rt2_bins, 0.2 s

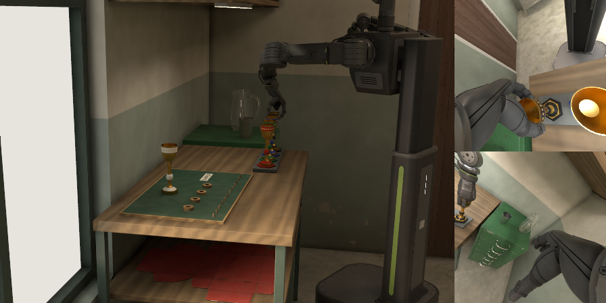R 441 -340 1184, 0 0 -100, 97 26 0, 81, tips 13 -10 103, 18 89 104, 3 90 105, -11 90 102, -24 88 86. L 534 56 943, 16 30 -94, 43 84 34, 47, tips 13 -9 105, 20 -67 105, 5 -72 105, -8 -36 47, -18 -35 43. Base. Camera -1011 2184 1394, 63 -74 -23, -76 -65 1

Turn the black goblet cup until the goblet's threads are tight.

0 128 128 128 128 128 128 0 128 128 128 128 128 128 128 128 128 128 128 128 128 128 128 128 128 128 128 128 134 105 129 131 127 128 126 128 128 126 128 128 128 129 128 128 128 128 128 128
